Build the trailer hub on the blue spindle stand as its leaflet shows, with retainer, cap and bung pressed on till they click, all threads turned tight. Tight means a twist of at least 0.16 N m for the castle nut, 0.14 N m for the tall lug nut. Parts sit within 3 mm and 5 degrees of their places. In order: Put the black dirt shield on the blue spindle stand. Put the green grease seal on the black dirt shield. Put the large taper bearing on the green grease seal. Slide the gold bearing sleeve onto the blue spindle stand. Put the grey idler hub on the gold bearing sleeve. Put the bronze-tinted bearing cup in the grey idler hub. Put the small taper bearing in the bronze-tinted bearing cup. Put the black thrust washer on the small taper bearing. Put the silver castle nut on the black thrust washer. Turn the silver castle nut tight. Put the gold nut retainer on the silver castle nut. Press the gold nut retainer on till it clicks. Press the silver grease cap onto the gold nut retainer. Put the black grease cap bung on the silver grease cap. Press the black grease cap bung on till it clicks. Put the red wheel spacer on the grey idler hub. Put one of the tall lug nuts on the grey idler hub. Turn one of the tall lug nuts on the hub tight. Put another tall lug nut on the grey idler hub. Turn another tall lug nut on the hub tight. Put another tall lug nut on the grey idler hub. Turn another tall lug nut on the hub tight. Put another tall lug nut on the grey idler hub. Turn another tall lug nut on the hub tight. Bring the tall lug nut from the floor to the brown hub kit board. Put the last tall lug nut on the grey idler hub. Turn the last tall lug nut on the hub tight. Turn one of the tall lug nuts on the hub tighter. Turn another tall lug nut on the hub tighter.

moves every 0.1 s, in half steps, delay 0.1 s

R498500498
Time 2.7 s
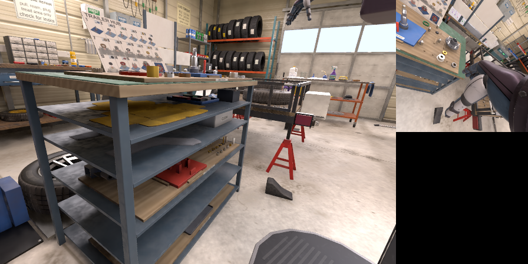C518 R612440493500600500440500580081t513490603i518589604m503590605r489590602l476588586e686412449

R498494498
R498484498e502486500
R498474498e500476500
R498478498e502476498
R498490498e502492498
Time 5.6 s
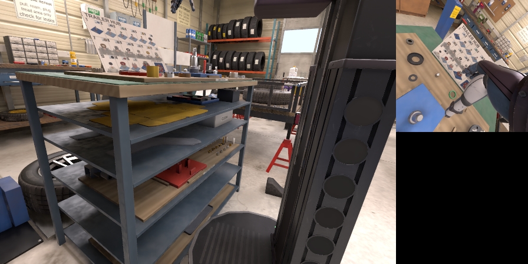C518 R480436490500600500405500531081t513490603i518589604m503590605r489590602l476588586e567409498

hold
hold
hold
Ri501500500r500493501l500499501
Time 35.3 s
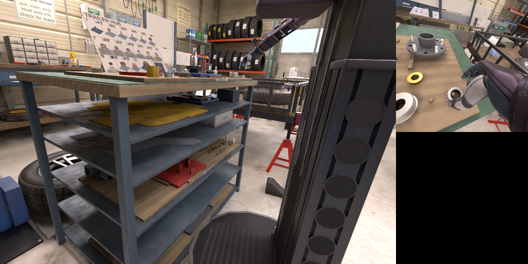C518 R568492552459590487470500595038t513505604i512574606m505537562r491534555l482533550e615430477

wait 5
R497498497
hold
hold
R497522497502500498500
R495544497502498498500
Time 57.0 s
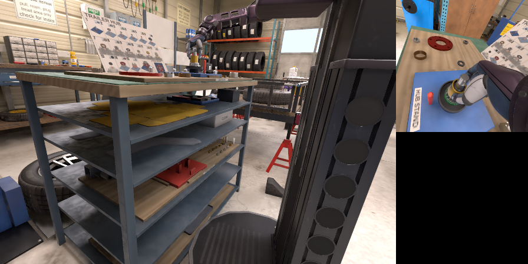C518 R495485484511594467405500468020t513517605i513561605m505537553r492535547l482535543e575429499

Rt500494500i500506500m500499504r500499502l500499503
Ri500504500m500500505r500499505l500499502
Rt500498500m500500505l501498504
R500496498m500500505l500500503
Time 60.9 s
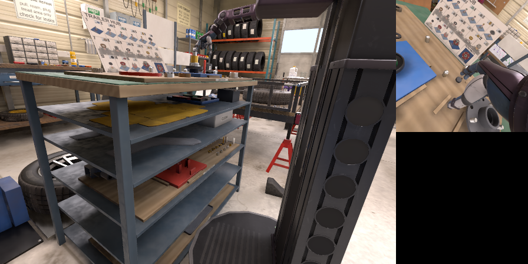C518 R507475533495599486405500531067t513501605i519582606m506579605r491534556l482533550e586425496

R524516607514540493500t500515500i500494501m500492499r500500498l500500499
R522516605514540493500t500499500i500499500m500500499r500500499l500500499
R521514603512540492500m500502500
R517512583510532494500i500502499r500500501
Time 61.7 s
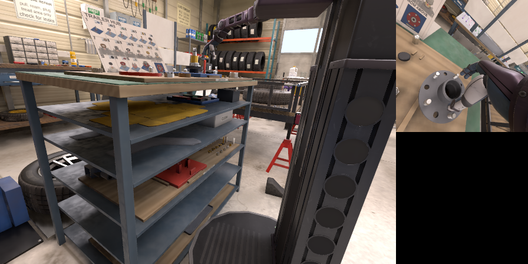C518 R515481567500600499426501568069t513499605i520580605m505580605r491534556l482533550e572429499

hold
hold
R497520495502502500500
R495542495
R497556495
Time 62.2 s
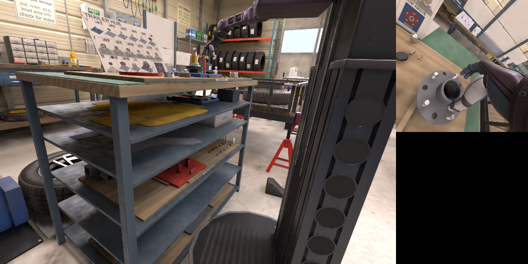C518 R515481568500600500427500568069t513498605i520580605m505580605r491534556l482533550e572429499

R498552498
R498534498
hold
hold
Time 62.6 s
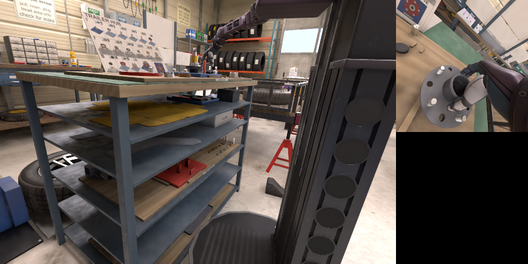C518 R515491568500600500427500568069t513498605i520580605m505580605r491534556l482533550e570432499

Rt500503500i500495500m500495500
hold
Rt500503500i500495500m500495500
Rt500503500i500495500m500495500
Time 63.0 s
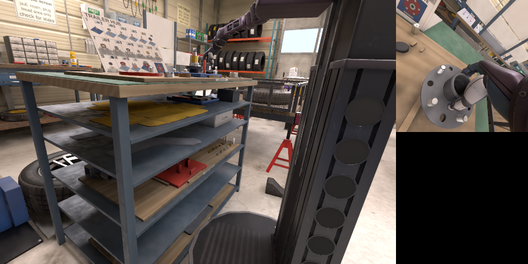C518 R515491568500600500427500568063t513501605i520576605m505576605r491534556l482533550e569432499

Rt500503500i500495500m500495500
Ri500495500m500495500
Rt500503500i500501500m500499500
Ri500501500m500501500
Rt500509500i500495500m500495499r500500499l501500499
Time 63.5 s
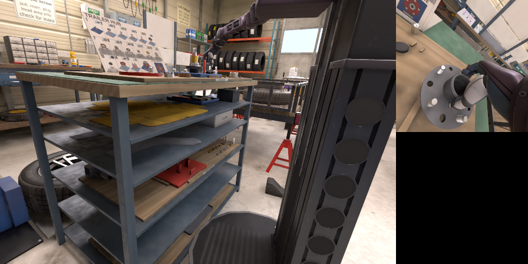C518 R515491568500600500427500568055t513504605i520573605m505572605r491534556l482533550e569432499

Rt501529496i499484499m500484497r500500498l501500498
Rt504546486i498474495m499475492r500500497
Rt505550482i498473494m499474491l501500498
Rt505551480i497471493m500472490r500500498l501500498
Rr500500498
Rr500500498l500500498
Rr500500498l500500498
hold
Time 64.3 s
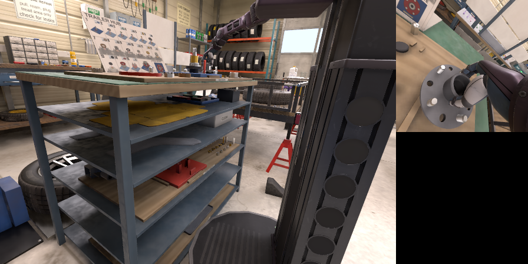C518 R515491568500600500427500569050t513507605i520570605m506570605r492533551l482533546e569432499

Rr500500498l500500498
hold
hold
Rr500501499l500501499
hold
hold
hold
Rr500501499l500501499
hold
hold
hold
Rr499501499
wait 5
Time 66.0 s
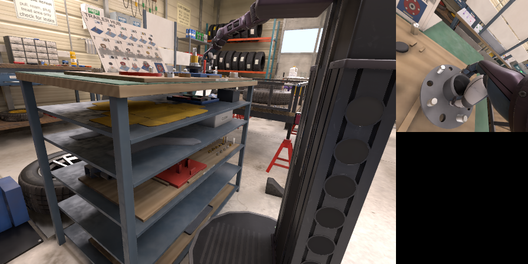C518 R515491568500600500427500569050t513507605i520570605m506570605r491536547l482535542e569432499

R499470496
R500442492500498500500
R496418479502492500500
R494406460503484503500
R489406436502474502500
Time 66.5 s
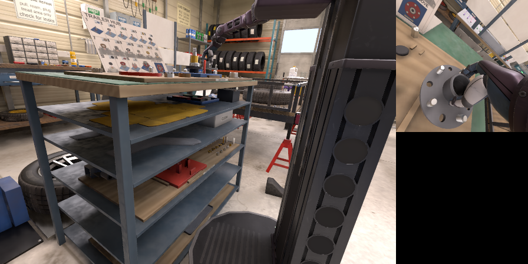C518 R514486567501600500426501567050t513507605i520570606m506569605r491536547l482535542e572430499

R485424425500468502500
R483444419500464500500
R483460417500464500500
R482462414500462502500
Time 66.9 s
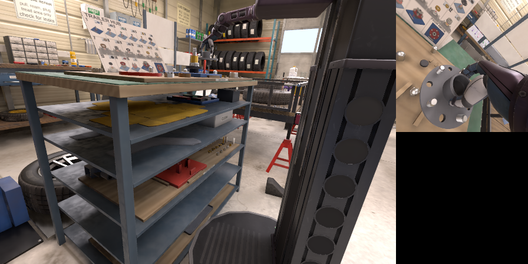C518 R512474555500600501415500552050t513507605i521569606m506569605r491536547l482535542e580426497

R482462414500462502500
R482462412500462502500
R482462414500462500500
R482462414500462500500
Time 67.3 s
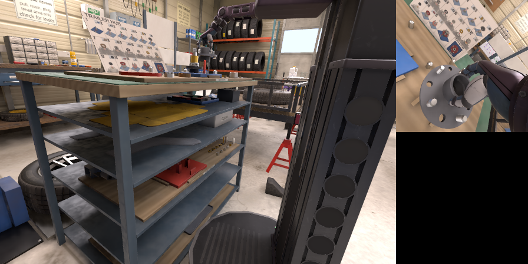C518 R508470540500600501404500530050t513507605i521569606m506569605r491536547l482535542e585424496

R480462414498460502500
R482462412498460502500
R482462414500462502500
R482462414500462500500
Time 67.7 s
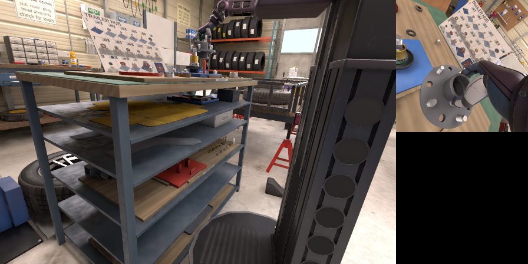C518 R504466525500600501400500505050t513507605i521569606m506569605r491536547l482535542e587423495

R482462414500462500500
R482462414498462500500
R482464414500462502500
R482464414500462502500
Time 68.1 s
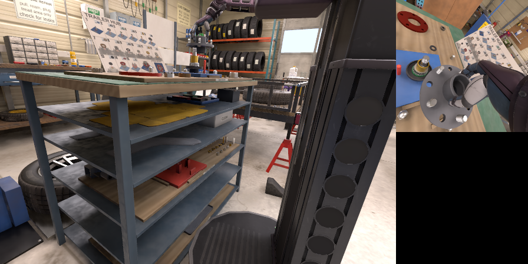C518 R501462510500600501402500480050t513507605i521569606m506569605r491536547l482535542e586423496

R484464415500462500500
R484464415500462500500
R483468417498464500500
R485482427498468500500
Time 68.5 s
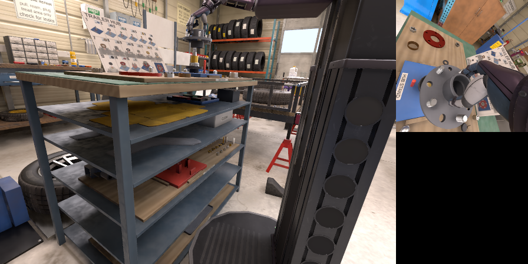C518 R497457494500600501410500457050t513507605i521569606m506569605r491536547l482535542e582424497

R490498443500476500500
R497502467500486500500
R501496484500494500500
hold
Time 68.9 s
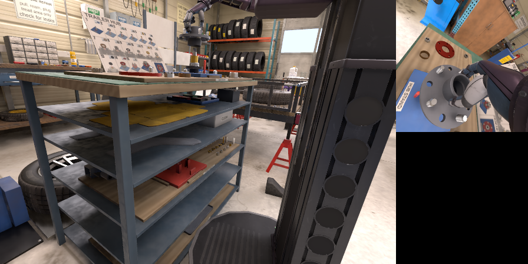C518 R494458483500600501419500442050t513507605i521569606m506569605r491536547l482535542e577425498

hold
hold
hold
hold
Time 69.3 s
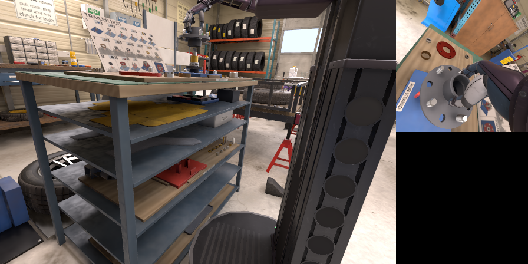C518 R494458483500600500419500441050t513507605i521569606m506569605r491536547l482535542e577425498

R505486497
hold
hold
hold
R506486493500502500500
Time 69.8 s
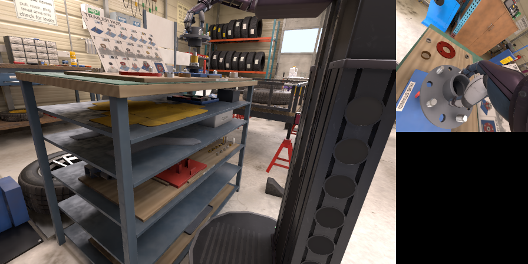C518 R495458484500600500419500441050t513507605i521569606m506569605r491536547l482535542e577425498

R508490493
R508506493500502500500
R505526495
R503540495
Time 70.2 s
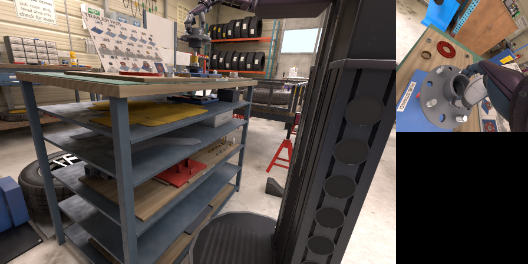C518 R495460483500600500418500442050t513507605i521569606m506569605r491536547l482535542e578425498

R503542497
R503542497
R503540497
R501536494
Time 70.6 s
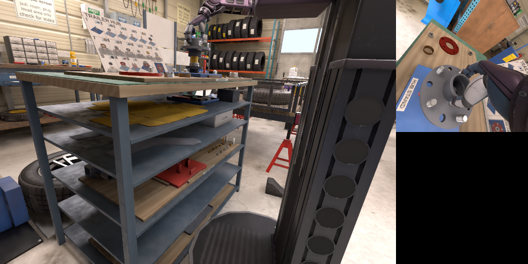C518 R496471483500600500418500442050t513507605i521569606m506569605r491536547l482535542e579425498

R501528494
R501520494
R503516497
R503514497
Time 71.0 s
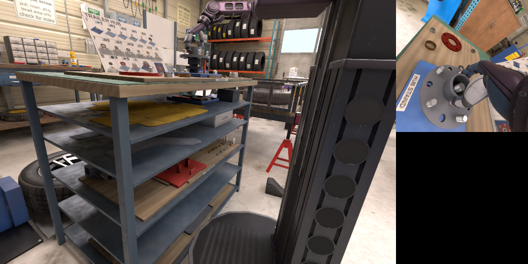C518 R495478483500600500418500442050t513507605i521569606m506569605r491536547l482535542e579426498

R503522497t503542488i498478496m499479494
R503514497t501515499i499493500m500493499
Rt500499500i500501500m500501500
Rt500497500i499503500m500503500
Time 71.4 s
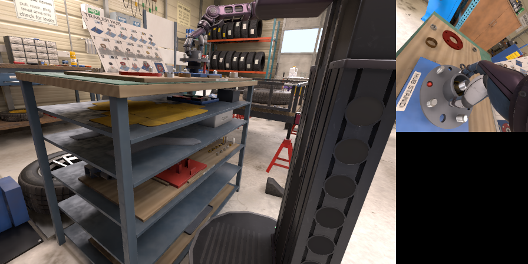C518 R495482483499600500418500443052t513506605i521570606m506570606r491536547l482535542e578427498

Rt501496499i500505500m500504500
Rt501486498i499513500m500515500r500499503l500499503
Rt500491499m500513499
Rt499497500i499503499m500505499r500499506l501498505
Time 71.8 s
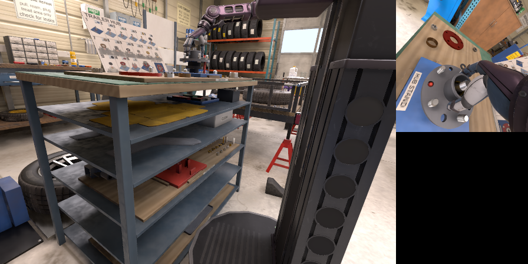C518 R496482483500600500418500442072t513496604i520581606m506581606r491535548l481534544e578427498

Rt499503501i500496500m500496500l500499502
Rt500504500l500500501
Rt500503500r500500502l500500501
hold
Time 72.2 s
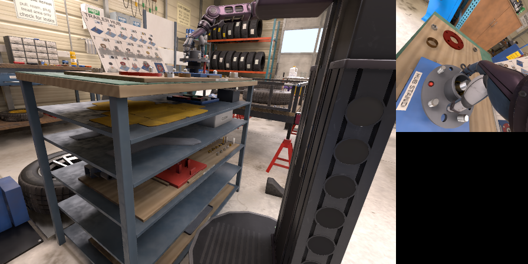C518 R496482483500600500418500442069t513498604i520580606m506580606r491534553l481533547e578427498

hold
Rr500500501l501500501
Rl501500501
Rl501500501
Rr500499501l500500501
Rl500500501
hold
hold
R496500499
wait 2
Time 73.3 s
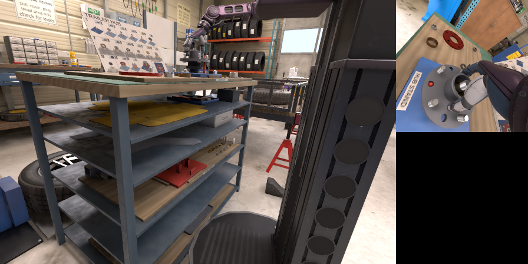C518 R496482483500600500418500442068t513499604i520579606m506580606r491533556l482533550e578427498

hold
hold
R500468498
R500440492500498500500t500507500i500497499m499496499
R497432469502488500500
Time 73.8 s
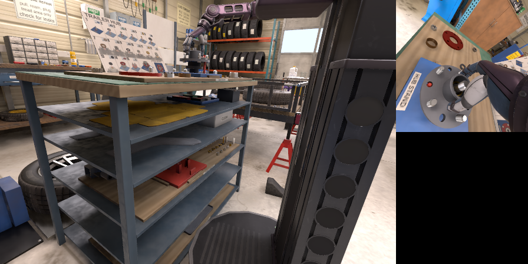C518 R495479483500600500418500442068t513499604i520579606m506579606r491533556l482533550e578427498

R494450441500474500500i500497500m500495500
R490476424500464500500t500505500i500498500
R487496419500460500500t500513500i499493501m500493500r500500498l500500499
R487510417500458500500t500499500i500498500m500499500r500500499l501500500
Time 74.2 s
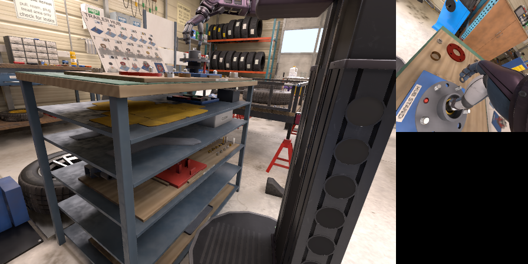C518 R494471473500600501429500429054t513507604i520575605m505574605r491533556l482533550e575427499

R490514416500460500500t500496500l500500501
R490514416498460500500r500500501
R490514416500460500500
R490516416500458500500
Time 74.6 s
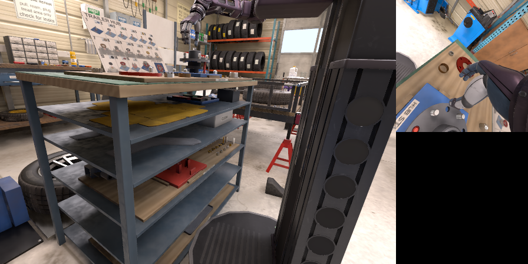C518 R492473458499600500450500413054t513506604i520573605m505573605r491533555l482533550e565431500

R490516414500458500500
R492518414500460498500e422524489
R491522416500460500500e423524485
R491536420500462500500e426528482
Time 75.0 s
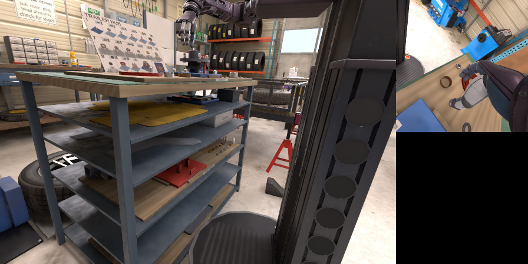C518 R490477442500600501475501403055t513506604i520573605m505573605r491533556l482533550e552437499

R491554428498466500500e433536477
R494568452500478500500
R498566479500490500500
R503546495
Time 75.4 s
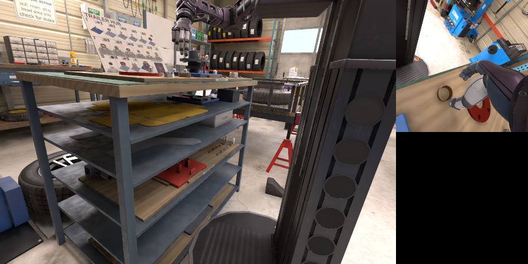C518 R488487431500600501494501400055t513506604i520573605m505573605r491533556l482533550e539443495

hold
hold
hold
R497522497
R496546499
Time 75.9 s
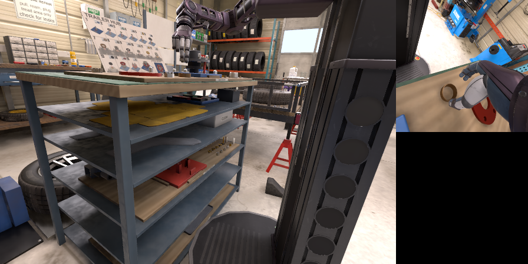C518 R489491430500600500495500400055t513506604i520573605m505573605r491533556l482533550e539445494

R497558497500498500500
R498552500
R500534498
hold
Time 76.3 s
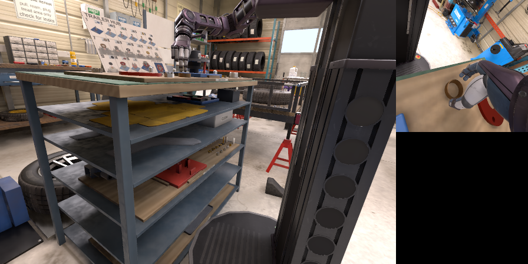C518 R488500430500600500496500400055t513506604i520573605m505573605r491533556l482533550e538449493

hold
Rt500506500i500495500m500495500
hold
Rt500506500i500495500m500495500
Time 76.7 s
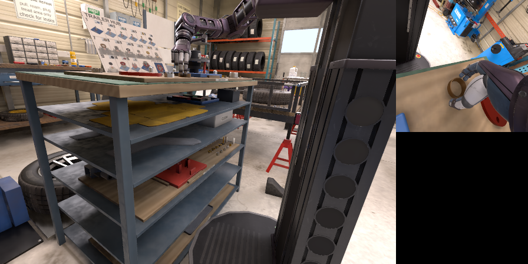C518 R488503431500600500496500400053t513507604i520572605m505572605r491533556l482533550e539450493

Rt500504500i500495500m500495500
Rt500504500i500495500m500495500
Rt500499500i500498500m500498500
R500500498t500504500r500500499l501500499
